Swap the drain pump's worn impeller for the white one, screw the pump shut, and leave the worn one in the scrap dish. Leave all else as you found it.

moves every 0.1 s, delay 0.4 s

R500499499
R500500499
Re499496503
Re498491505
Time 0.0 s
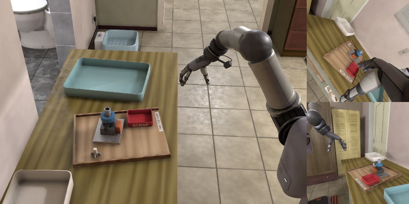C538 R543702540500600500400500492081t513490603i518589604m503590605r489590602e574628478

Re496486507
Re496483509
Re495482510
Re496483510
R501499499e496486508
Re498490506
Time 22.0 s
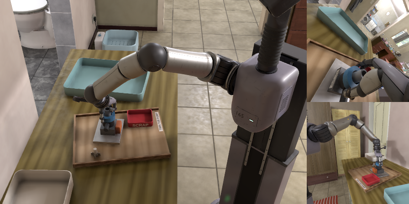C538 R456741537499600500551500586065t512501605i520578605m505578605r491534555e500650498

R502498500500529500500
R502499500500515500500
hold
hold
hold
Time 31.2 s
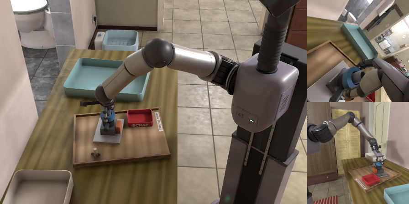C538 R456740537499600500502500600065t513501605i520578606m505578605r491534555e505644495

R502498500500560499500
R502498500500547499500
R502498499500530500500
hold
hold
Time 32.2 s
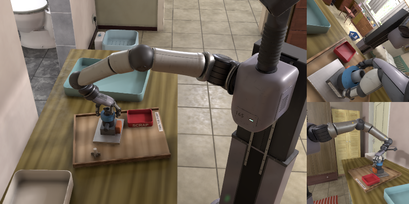C538 R456740537500600500600500500065t513501605i520578606m505578605r491534555e493659514

R501499500500499500500t500505500i500496500m500495500
Ri500496500m500495500
R501499499500496500500t499505500i500496500m500495500
R501499499500487500500t499505500i500496500m501500500
R501499499500475500500t500503500i500499500m500498500
R501499499500458500500t500511500i500496500m500494499r500500499
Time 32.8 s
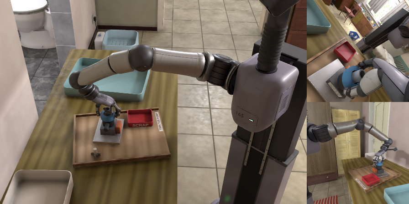C538 R456740537500600500600500500058t513504605i520575606m505574605r491534555e493659514

R501498500500444500500t501519498i499491500m500490498r500500497
R502498500500434500500t501522498i499489500m500489498e518473466
R502498500500430500500t501522497i499488499m500488498r500500498
R501498500500428500500m500488498r500500498
R501498500500428500500r500500498
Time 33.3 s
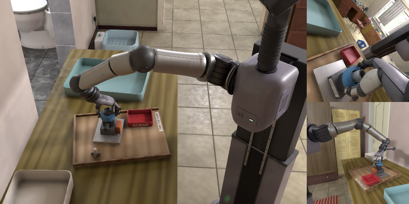C538 R456740537500600500595500532054t513507605i520573605m505573605r491534554e494658510

R501497500500427500500r500500498
R501497500501428500500
R501497499501428500500t501523497i499490500r500501498
R501497499500428500500
R501497499500428500500
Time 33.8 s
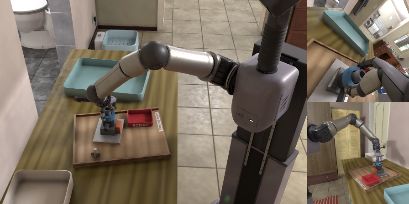C538 R456740537500600500525500597053t513506605i520572605m505571605r491534551e503646496

R501498499500428500500r500501499e500507493
R501498499499428500500
R501497499499428500500e483516511
R501497499499428500500
R502497499499428501500
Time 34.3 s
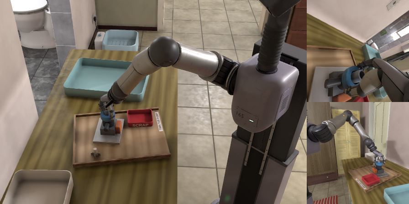C538 R456740537500600500430500572053t513506605i520571606m505571605r491535548e510639490

R502497499499428501500t499524496m501490498r500501499
R502497500499428501500
R502497500499428500500
R501497500500429500500
R501497500500429500500
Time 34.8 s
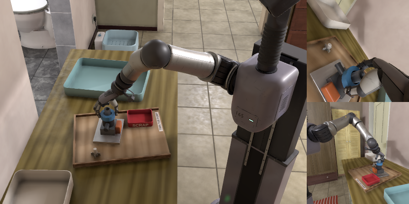C538 R456740537501600501403501478053t514506605i519572606m505571605r491536548e504645495

R501496500500430500500
R501496500499439500500
R502497500500452500500
R502499500500471500500t502523497
R501500500500485500500
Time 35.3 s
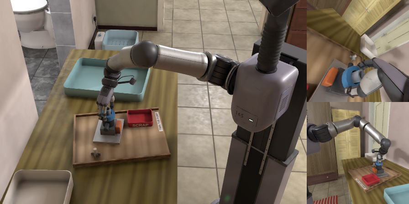C538 R456740537500600500468500405052t513507604i520572606m505571605r491536547e496653509

hold
hold
R501499499500500500500
hold
Rt501512500i500495500m500494500
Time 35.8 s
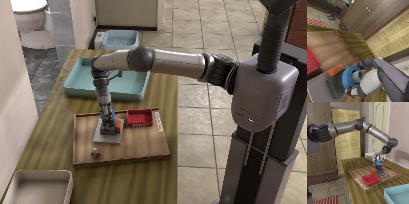C538 R456739537500600500521500402052t512507604i520572606m505572605r491536547e493660513

Rt499500500i500499500m500499500
R501500500t500499500i500502500m500501500
Rt500498500i500503500m500503500
R501496500t500497500i500504500m500504500
R501488499t500494500i500505500m500505500r500499502
R501485499t501496500i500503500m500503500r500499504
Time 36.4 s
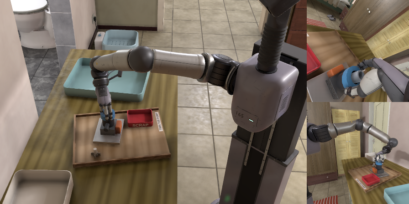C538 R456739537500600500521500402055t512505604i520572606m505573605r491536547e493660513

R501488499t501498500i500501500r500499504
Rt500501500r500499505
Rt500501500r500499504
Rr500499504
hold
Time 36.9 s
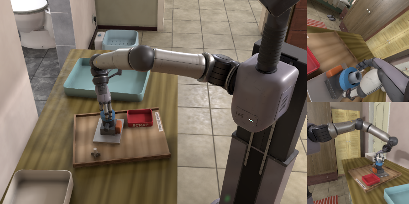C538 R456736537500600500521500402066t512500604i520578606m505578605r491535550e493659512

R502499499t500504500i500498500m500496500
R502498499t500505500i500497500m500495500
R501496499t500505500m500495500
R501495499t500505500i500497500m500495500
Rt500505500m500495500
Rt500505500i500497500m500495500
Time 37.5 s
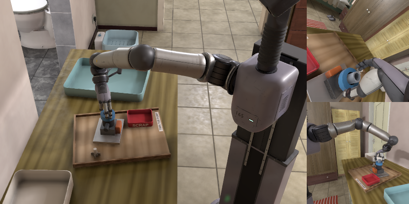C538 R456735537500600500521500402064t513501604i520578606m505577605r491534555e493658512

Rt500504500i500497500m500495500
Rt500504500i500497500m500495500
Rt500504500i500497500m500495500
Rt500504500i500496500m500495500
Rt500504500i500496500m500495500
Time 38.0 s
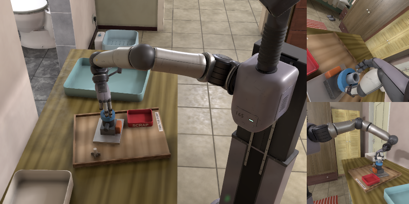C538 R456734537500600500521500402049t513509604i520573606m505569605r491534555e494657512

Rt500504500i500496500m500495500
Rt500504500i500494500m500495500
Rt500504500i500494500m500494500
Rt500504500i500493500m500494500
Rt500504500i500493500m500494500
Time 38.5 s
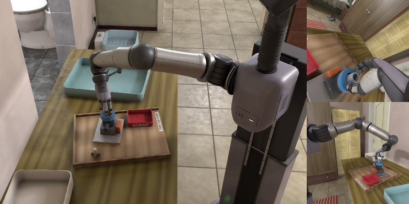C538 R456734537500600500521500402037t513515604i520568606m505561605r491534555e494657512

Rt500499500i500493500m500499500
R501499500i500493499
Ri500493500m500500499
Ri500494500
R501498500t500503499i499499499m500498499
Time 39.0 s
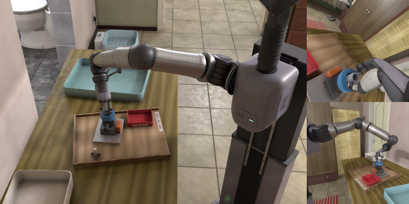C538 R456734537500600500521500402024t513519605i520558606m505553606r491534555e494657512

R501494500t500508499i499498499m500496499r500500499
R501488500t501511498i499497498m500495498r500500497
R501481499t500509499m500496499
R503476499500501500500t500509498i499495498m500495498r500500498
R513473496500506500500r500500498
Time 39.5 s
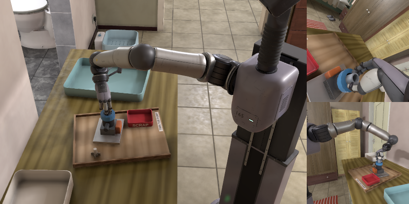C538 R456734537500600500521500402022t513518605i520551606m505553605r491534555e494657512

R525473493500513500500t501509498i499496499r500500498
R543483487500522500500r500500498
R556498484500529500500t501510498r500500498
R557518484500530500500t501512498i499495499m499494498r500501498
R549534486500526500500t501513497i499494498r500501498
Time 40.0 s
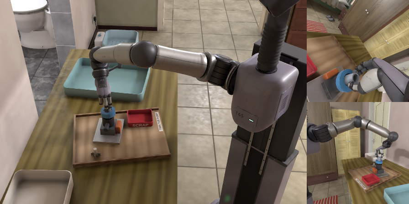C538 R457727537500600500519500402019t512520604i520551605m506552605r491534552e495653510

R533547491500517499500r500501498
R519554496500509499500m500493497
R509555499r500501499
R504550499
R502538499
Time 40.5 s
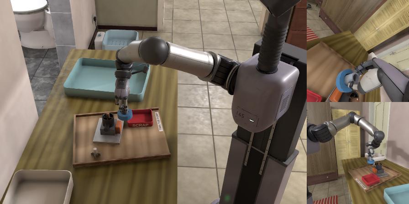C538 R474727532499600500487500401019t513520605i520552605m505552605r491535549e502644499

R502527499
R501519499
R501514500t500508498i500496499m500495498
R500509500
hold
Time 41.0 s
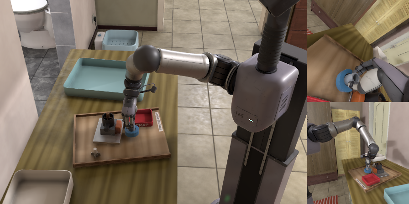C538 R481749530500600500476500403019t513520604i520552605m505552605r491536547e497654503

hold
hold
Rt500508498i499497499m500496498
R501499499t500503500i500499500m500499500
Rt500499500i500501500m500501500
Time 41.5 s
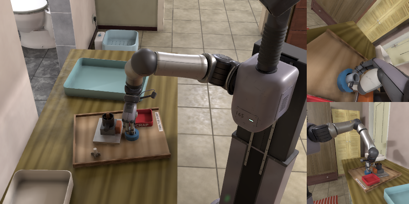C538 R480755530500600500476500403019t513520604i520551605m505552605r491536547e495658505

R501497500t500498500i500502500m500502500
R501491500t500497500i500504500m500503500
R502484500t500496500i500505500m500504500
R502478500t500493500i500512500m500511500r500499504
R502477500t500496500r500498505
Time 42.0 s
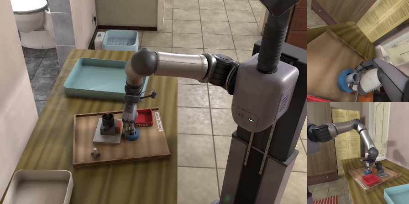C538 R481755530500600500476500403022t512519604i521552605m505553605r491536547e495658505

R501483501r500498506
Rr500499504
Rr500500503
Rt500501500i499500500
hold
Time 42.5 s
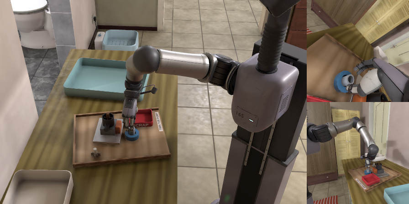C538 R481749530500600500476500403039t512512604i521565605m505564605r491534551e497654503

R501499499
Rt500499500i500501500
Rt500494501i499507501m499492497
Rt500486501i496515501m499478483
Rt500481500i495519499m499473467
Rt501483498i495515497m500482464
hold
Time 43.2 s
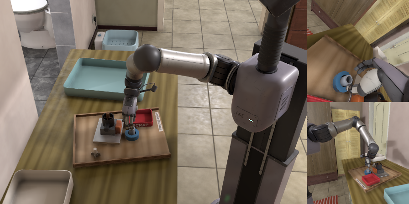C538 R481747531500600500476500403041t512513604i520566605m505565605r491534555e497653503

Rt500495499i498503499m501498492
Rm501500497
hold
R501494500t500508501i500490501
R501485500t500513501i500489501m500500499
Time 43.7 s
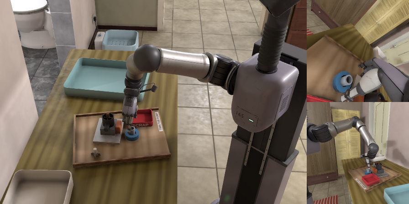C538 R481747530500600500476500403058t513490604i514586605m505537565r491534555e497653503

R498474500500503500500t500515501i500489501
R493464501500508500500t500512500i500488500
R487464503500514500500t500512500i500488500
R482472505500518500500t500506500i500490500
R479482506500521500500t500504500
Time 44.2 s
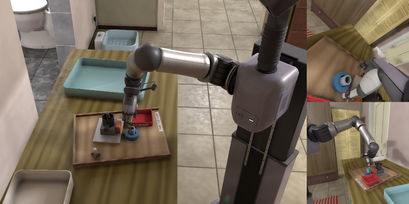C538 R481745531500600500476500403046t513499604i513578605m505537563r491534555e498652502

R477490506500522500500t500503500
R476495506500523500500
R477499506500523500500t500500499i500498500
R477500506500523501500t500505499i500493499m500500499r500500499
R477501506500523501500t500502500i499500500m499500500r500500501
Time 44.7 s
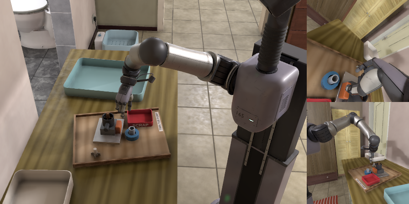C538 R474733532500600500456500410026t513512605i513564606m505537562r491534555e502645500

R477501506501523500500r500500501
R477501506500522500500m500500501
R479501505500520500500
R483501504500517501500
R488500503500512501500
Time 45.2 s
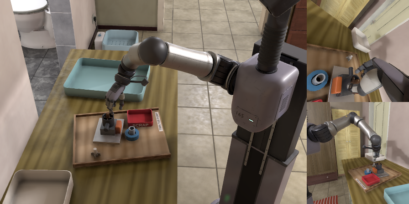C538 R464733535500600500429500429021t513516604i513561605m505537562r491534555e502645500

hold
R498499501500503500500
hold
hold
hold
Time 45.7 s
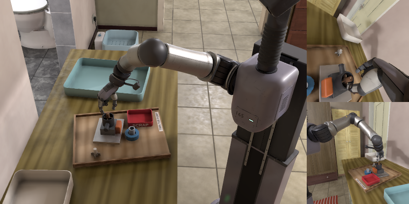C538 R457734537500600500414500449022t513515604i512563606m505537563r491534556e502646499

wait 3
R501505499t500505500i500494500
R501511500
R501516500t500505500i500493500
R500516500t500504500i501493500
R501511500t500504500i501493500
R501506500t500504500i501493500
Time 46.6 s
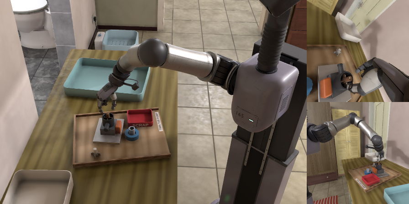C538 R456734537500600499413500450020t513516604i512562606m505537563r491534556e502646499

Rt500504500i501493500
Rt500504500i500498499
Rt500504500i500499499
Rt500504500
Rt500503499i501494499m500500499
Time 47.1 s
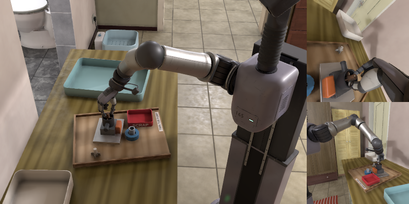C538 R456740537500600499413500450008t513523604i513552606m505537563r491534556e500649501

Rt501512496i502484495m500500498r500500498
Rt502520491i504476489m500500497
Rt502523490i505474487m500500497r500500497
Rt502524490m500500497
R502498500m500500497r500500498
R502494500r500500498
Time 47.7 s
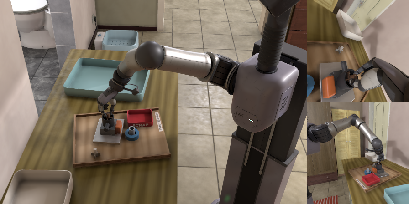C538 R456740537500600499413500450002t513528604i513549606m505537561r491534555e499649501

R501489500m500500497r500500498
R501485499
R501483499m500500498r500501498
R502481499m500500498r500501498
R502480500
R501485500m500501498r500501498
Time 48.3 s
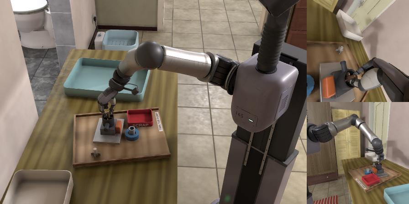C538 R456739537500600500413500450002t513528604i514549606m505537557r491534551e500649501

R501492500
R501498500
R501501499
hold
Rt505524490
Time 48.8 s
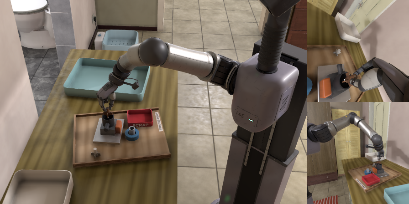C538 R456732537500600499413500450002t512528604i514549605m505537554r491535548e502645499

R506497503t504519492i504479490
R514493507t503516494i503482493
R529493515t502514495i502485494
R545496524t502513496i502486495
R558501532t502511496i502487495
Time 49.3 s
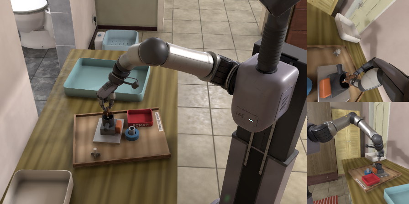C538 R456732537500600499413500450002t512528604i514549605m505538553r491536547e502645499

R565506536t502511497i502488496e490503526
R561516533t502510497i502489496
R551529527t501510497
R536537518t501510497i502490496
R521537510
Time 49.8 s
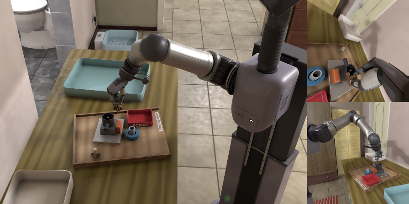C538 R468731544500600500413500450003t513528604i513549606m505538553r491536547e502642503

R510528504t501509498i501490497
R504516501501500500500
hold
Rt501509497i502491497
hold
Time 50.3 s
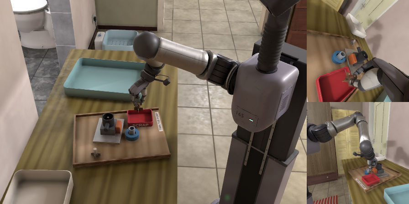C538 R487742555500600499413500450003t513527604i514549605m505538553r491536547e496649516

hold
R500507499
R501515499
R501520499
R501520500
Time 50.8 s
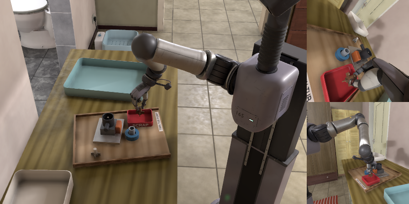C538 R488746555500600500413500450004t513527604i514549606m505538553r491536547e495651519

R501517500
R501513499
hold
hold
hold
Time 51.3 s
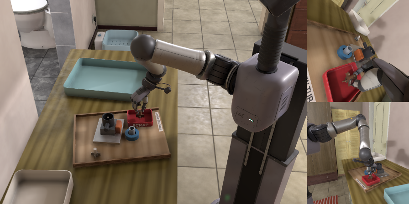C538 R488752555500600500413500450004t513527604i514549606m505538553r491536547e494654522

hold
Rt501507498i500493497
Rt500502499i500498499
Rt500499500i500501500
Rt500498500i501502500
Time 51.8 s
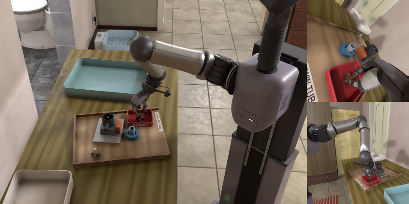C538 R488756555500600500413500450004t513527604i514549606m505538553r491536547e493656524

Rt500497500i500503500
Rt500496500i500504500
Rt500489500i499513500m500498503r500499503
Rt500488500i499514500m500500505r500499504
Rt500492500m500500505r500499505
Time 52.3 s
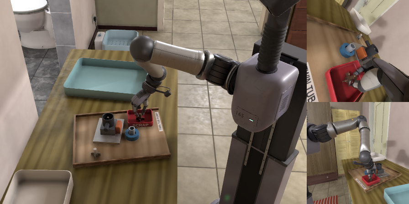C538 R488756555500600500413500450006t513525604i514550606m505538553r491536547e493656524

Rt500496500m500500505r500499504
Rm500499504r500499504
Rm500499504
Rm500500502
hold
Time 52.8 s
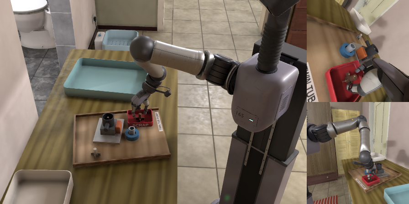C538 R488756555500600500413500450025t513513604i513565606m505537557r491535551e493656523

R500498499
R500490499
R499480497
R491472488
R481470475500501500500
R470477461
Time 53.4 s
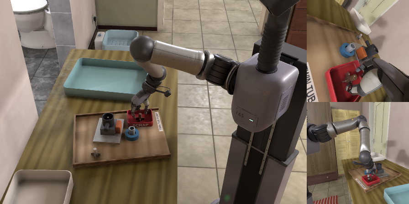C538 R488755555500600500413500450027t513512604i513566606m505537562r491534555e493656523

R462487451500501500500
R457494445500502500500
R455498442
R454498441500502501500
R455499441
